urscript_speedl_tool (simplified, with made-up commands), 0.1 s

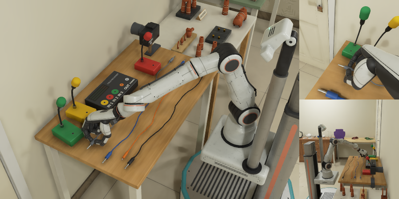R -253 1253 1054, -24 93 -29, -86 -7 51, 0, tips 25 50 153, 26 79 156, 9 62 92, -14 58 82, -31 58 74. Base. Camera 1266, 0 69 73, 100 0 0

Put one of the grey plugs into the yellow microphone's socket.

speedl(in_tool([0.017, 0.002, -0.037, 0.00, 0.00, 0.00]), a=5)
rq_move(255)
set_thumb([0.000, 0.000, 0.000])
set_index([0.000, 0.000, 0.000])
set_middle([0.000, 0.000, 0.000])
set_ring([-0.004, 0.009, -0.009])
set_little([0.000, 0.000, 0.000])
set_base([0.000, 0.000, 0.00])
